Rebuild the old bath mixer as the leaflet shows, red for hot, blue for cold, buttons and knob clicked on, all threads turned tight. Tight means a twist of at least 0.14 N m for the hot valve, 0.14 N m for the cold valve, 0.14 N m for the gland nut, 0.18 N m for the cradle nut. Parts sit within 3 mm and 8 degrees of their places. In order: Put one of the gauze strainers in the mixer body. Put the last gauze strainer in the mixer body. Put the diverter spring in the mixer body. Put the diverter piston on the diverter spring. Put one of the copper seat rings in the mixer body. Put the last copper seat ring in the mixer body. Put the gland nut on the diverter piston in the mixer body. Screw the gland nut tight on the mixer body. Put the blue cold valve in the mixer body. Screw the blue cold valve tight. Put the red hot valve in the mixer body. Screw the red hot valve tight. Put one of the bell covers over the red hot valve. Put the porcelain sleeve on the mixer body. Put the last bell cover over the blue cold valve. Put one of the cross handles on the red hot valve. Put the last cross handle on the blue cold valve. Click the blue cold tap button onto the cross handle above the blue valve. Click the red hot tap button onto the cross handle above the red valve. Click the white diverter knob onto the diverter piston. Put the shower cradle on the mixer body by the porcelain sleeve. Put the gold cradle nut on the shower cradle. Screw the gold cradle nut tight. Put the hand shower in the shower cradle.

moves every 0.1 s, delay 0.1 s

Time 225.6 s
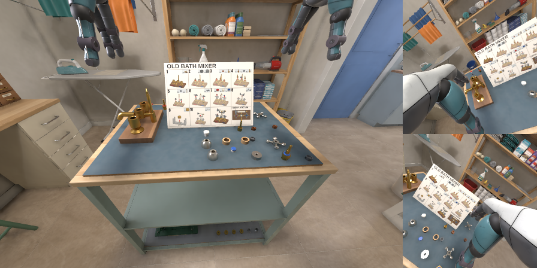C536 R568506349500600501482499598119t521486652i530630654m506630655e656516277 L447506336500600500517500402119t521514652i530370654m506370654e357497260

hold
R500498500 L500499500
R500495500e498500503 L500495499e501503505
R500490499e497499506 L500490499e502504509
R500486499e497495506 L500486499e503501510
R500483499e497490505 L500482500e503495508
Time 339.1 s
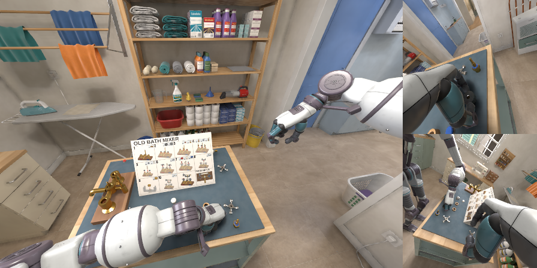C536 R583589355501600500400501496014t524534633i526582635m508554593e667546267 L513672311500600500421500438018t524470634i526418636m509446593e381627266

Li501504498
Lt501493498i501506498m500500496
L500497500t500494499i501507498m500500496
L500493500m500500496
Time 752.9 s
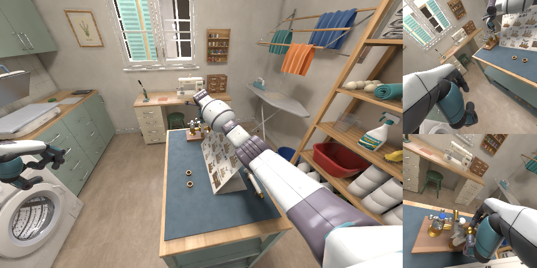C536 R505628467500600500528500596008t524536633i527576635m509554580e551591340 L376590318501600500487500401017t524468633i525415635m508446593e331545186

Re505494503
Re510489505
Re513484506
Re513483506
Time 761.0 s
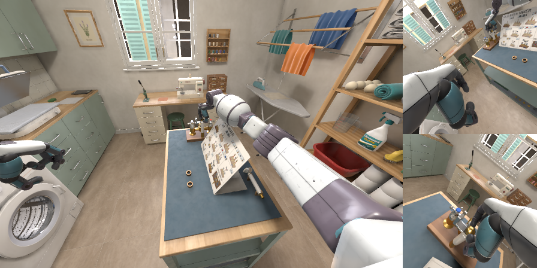C536 R505628468501600499465501594008t524537633i527577634m508554588e568580343 L376589318501600500487500401017t524468633i525415635m508446593e331545186

R500500499500546499500t500499500i500500499m500500503
R500500500501536499500t500499500i500501500
R500500500501520498500t500499499
R500500500500494498500i500501500
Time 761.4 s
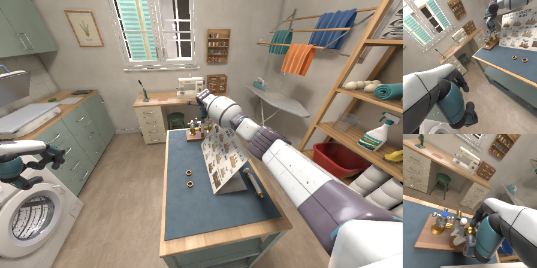C536 R505628467499600500521501598010t523535633i527578634m508554589e562582343 L376590318501600500487500401017t524468633i525415635m508446593e331545186

R500500501499471499500t501497501i500503500
R502501502499458500500t500496502i499504500
R500500502500455501500t500496501i499503499e517496500
R500500502500458501500t500501499i500497501m500500503
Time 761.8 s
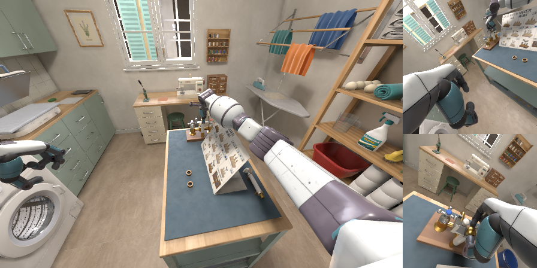C536 R505628467501600499493501600015t524533634i526581634m508554590e565582343 L376590318501600500487500401017t524468633i525415635m508446593e331545186

R499499501500461501500t500501499i500497501
R498500501500469502500
R498499501500481502500
R500500500500500501500t501504499i501497499m500500499
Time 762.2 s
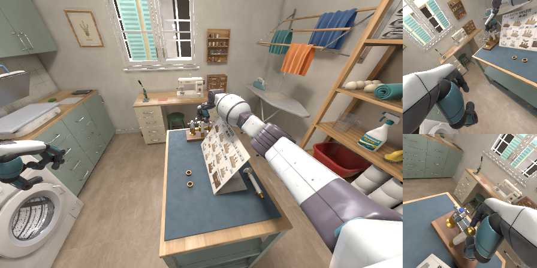C536 R505628468501600500443501582014t524532633i526580635m508554593e565579344 L376590318501600500487500401017t524468633i525415635m508446593e331545186

R501500499500519500500t501509497i501493497m500500497
R502501498500532500500t500501500i500498500m500500501
R501499499500538500500t501501500m500500501e505511496
R500499499500541500500i500499500m500500501
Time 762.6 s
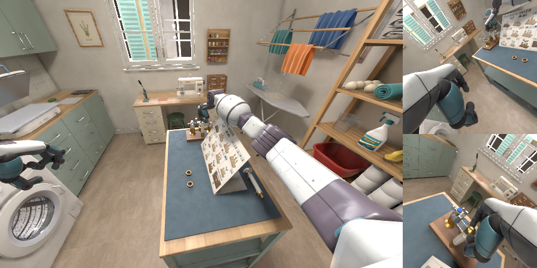C536 R505628468500600499458501591010t524536632i526578634m508554591e567580343 L376590318501600500487500401017t524468633i525415635m508446593e331545186

R499500498500545499500t500501499i500499499m500500499
R500500499501542499500t499500499i500500499
R499499499501528498500t499499500
R500500500501508498500t500498500i500501499
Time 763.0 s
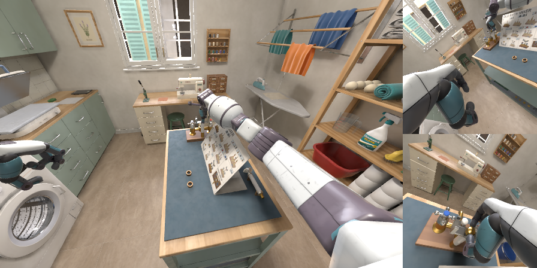C536 R505628467499600499516501599011t523535632i526578634m508554592e562582343 L376589318501600500487500401017t524468633i525415635m508446593e331545186

R500500501500482499500i500502500
R501501501499463500500t501496500i500504500
R501500502500457500500
R500499502500458501500t501501501i500500501m500501501
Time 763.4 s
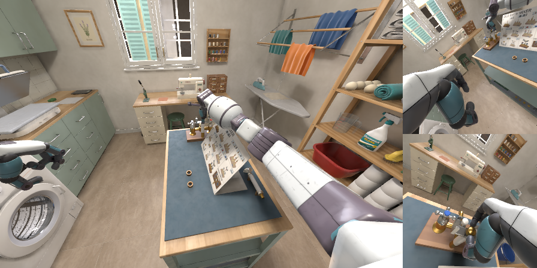C536 R505628467501600499501501600014t523533632i526580634m508554591e564583343 L376590318501600500487500401017t524468633i525415635m508446593e331545186

R499499502500460501500t501506501i500496501
R498499501500463501500t500510500i500496501
R498500500500474501500t500505500i500495501m500500501
Rt500499499i500499499
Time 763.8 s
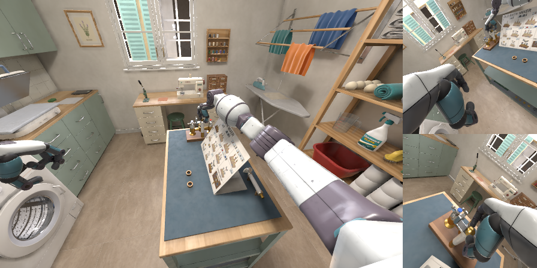C536 R505628468502600500447501585011t524535634i526579635m508555592e564581343 L376589318501600500487500401017t524468633i525415635m508446593e331545186

R500500501500508501500t500503497i501495497m500500498e506499499
R501500500500525501500t501509496i502491495m500499496
R501499499500536500500t501513495i502488495e508515494
R501499499500540500500m500500496
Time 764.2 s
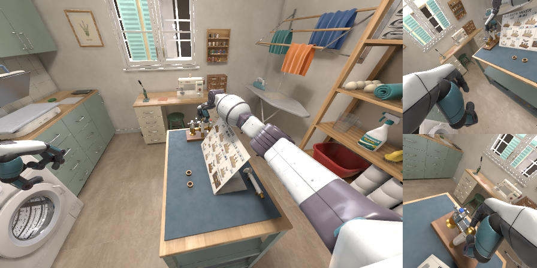C536 R505628468501600500452501588009t524536632i527577634m508554591e566580343 L376590318501600500487500401017t524468633i525415635m508446593e331545186

R500499499500544500500t501513495i502488495m500500496
R500499499501546499500m500500496
R501499499501536499500m500500496
R500499500500520499500m500500496
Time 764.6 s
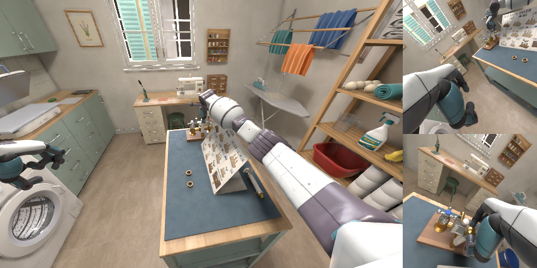C536 R505628467499600500510501599008t524537633i527576635m509554586e562585342 L376589318501600500487500401017t524468633i525415635m508446593e331545186

hold
Ri502488494m500500496
R501499500499500499500
hold
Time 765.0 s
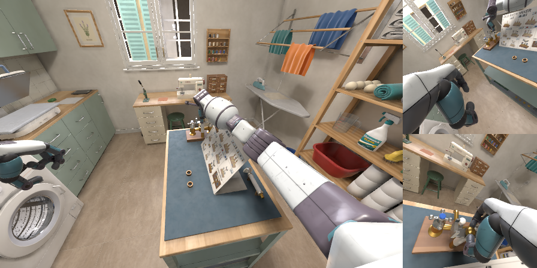C536 R505628467500600500528500596008t524537633i527576635m509554582e558584343 L376589318501600500487500401017t524468633i525415635m508446593e331545186

Rt502513495m500502499
Rt501509497i501492497m500501499
R501500501500499500500t500502499i500498499m500500501
R501500501500498500500t500499500i500501500m500499501
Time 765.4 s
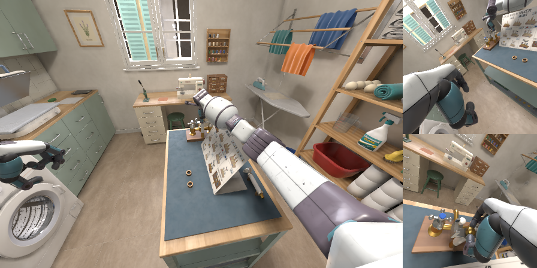C536 R505628467501600500528500596009t524537633i526577635m509555579e558584343 L376590318501600500487500401017t524468633i525415635m508446593e331545186

R501500500500497500500
R500500501499492500500t500499500i500501500
R500501501499476500500t500499499i500501499
R500500502499461501500t500496499i500504499
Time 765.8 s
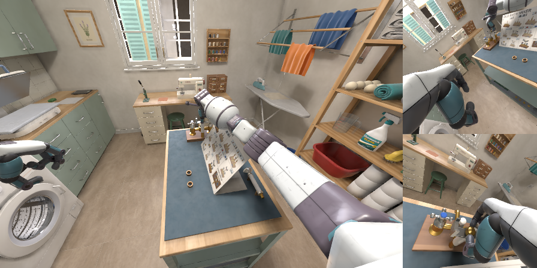C536 R505628467501600499519500598011t524535634i526578635m509554580e559584343 L376590318501600500487500401017t524468633i525415635m508446593e331545186

R501501501500456501500t500493501i499508500m500499505
R500499501500457502500t500503499i500498499m500500512
R499500501500460502500t501511497i501489497m500500508
R498500502500466502500t500502500i500499501m500501505
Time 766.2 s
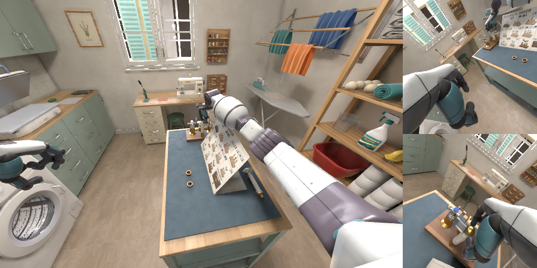C536 R505628468502600499467501595018t524530634i526583635m509553585e565584342 L376589318501600500487500401017t524468633i525415635m508446593e331545186

R497500501500478501500t500499501i500502501m500501504
R498500499500493501500t500502500i500498500m500500502
R501500499499513500500t501509497i502490496m500500498
R502500499500529500500t501514494i502486494
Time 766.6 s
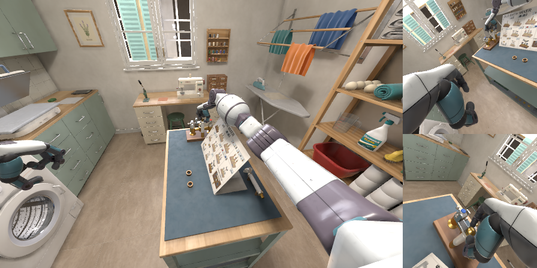C536 R505628468501600500440500580011t524535633i526579635m509554592e562581343 L376590318501600500487500401017t524468633i525415635m508446593e331545186

R501500499500538500500t502512495i502489495m500500496e506516494
R500499499501542500500t501508497i501493497
R500499499500545499500t501502500i501498500m500500501
R500499499501545499500t500499500i500501500m500500502
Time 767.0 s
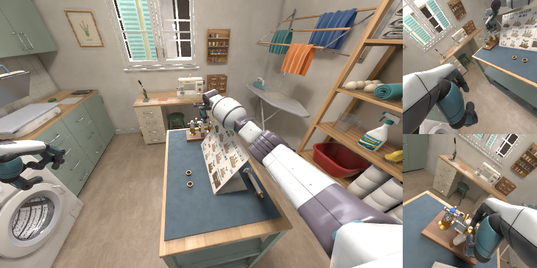C536 R505628467500600499482501598009t524537632i526577634m509554588e564586341 L376589318501600500487500401017t524468633i525415635m508446593e331545186

R500499499501532499500t500499500
R500500500501513499500t500498500i499501500m500500501
R500500501500486499500i500501500
R500500502499465499500t501496501i500504500
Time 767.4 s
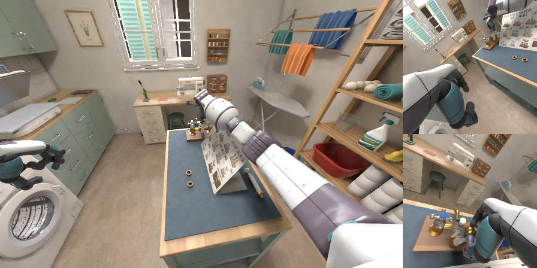C536 R505628467500600500523500597012t523534633i526579635m509554590e558586342 L376590318501600500487500401017t524468633i525415635m508446593e332545186

R501500502499456499500t501495501i500505500
R500498502500456501500t501501500i500499501m500500503
R499499501500459502500t500505500i500496501
R498500501500462502500t500510499
